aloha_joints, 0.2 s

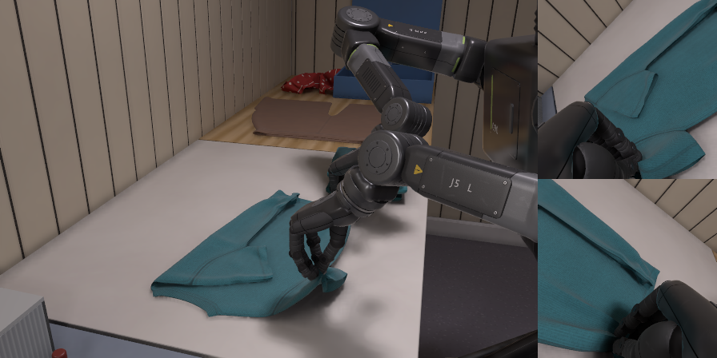R joints 111 7 -112 123 -114 94 -39, 380 -11 32, 0 0 -100, 92 -40 0, 0, tips 16 41 125, 21 54 126, 4 49 126, -12 47 122, -28 49 110. L joints 81 80 -77 127 70 -56 28, 432 282 68, 0 0 -100, -91 41 0, 0, tips 13 -44 124, 22 -51 126, 3 -49 126, -12 -47 121, -28 -49 109. Torso joints 209. Base. Camera 437 944 479, 10 -92 -38, -99 -10 -1
[1.422, 1.401, -1.341, 2.221, 1.222, -0.979, 0.485, 0.00, 0.013, -0.044, 0.124, 0.022, -0.051, 0.126, 0.003, -0.049, 0.126, -0.012, -0.047, 0.121, -0.028, -0.049, 0.109, 1.939, 0.126, -1.962, 2.146, -1.984, 1.635, -0.676, 0.00, 0.016, 0.041, 0.125, 0.021, 0.054, 0.126, 0.004, 0.049, 0.126, -0.012, 0.047, 0.122, -0.028, 0.049, 0.110, 0.209, 0.000, 0.000, 0.000]

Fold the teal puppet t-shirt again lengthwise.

[1.454, 1.354, -1.314, 2.186, 1.254, -1.030, 0.478, 0.00, 0.022, -0.084, 0.096, 0.018, -0.023, 0.111, 0.005, -0.034, 0.118, -0.012, -0.047, 0.121, -0.028, -0.049, 0.109, 1.950, 0.136, -1.953, 2.144, -1.975, 1.633, -0.692, 0.00, 0.022, 0.086, 0.096, 0.019, 0.027, 0.112, 0.006, 0.035, 0.118, -0.012, 0.048, 0.122, -0.028, 0.049, 0.110, 0.209, 0.000, 0.000, 0.000]
